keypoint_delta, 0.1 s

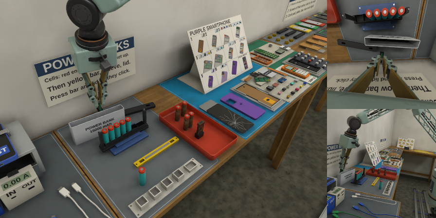R -221 499 696, -11 97 19, -87 0 -50, 10. Camera 597, 2 61 79, 100 -3 0

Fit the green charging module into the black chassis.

R511459494493501496509501507
